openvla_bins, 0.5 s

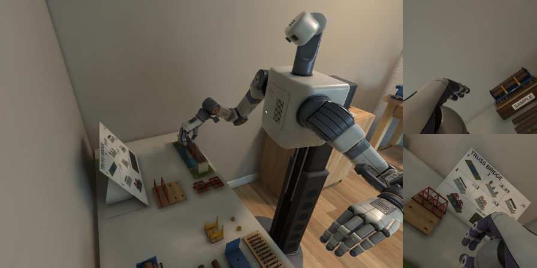R -70 46 1095, -16 88 44, -89 6 -45, 12, tips 15 33 124, 23 60 125, 6 60 125, -10 40 66, -22 39 59. L 309 243 480, -53 82 21, 74 33 59, 96, tips 15 12 123, 21 -106 124, 4 -106 125, -13 -107 122, -28 -104 102. Base. Camera 778, 1 -86 -51

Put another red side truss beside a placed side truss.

93 174 78 111 108 162 31 128 128 128 128 128 128 128 128 128 128 128 128 128 128 128 128 128 128 128 128 128 255 128 128 128 128 128 128 128 128 128 128 128 128 128 128 128 128 128 128
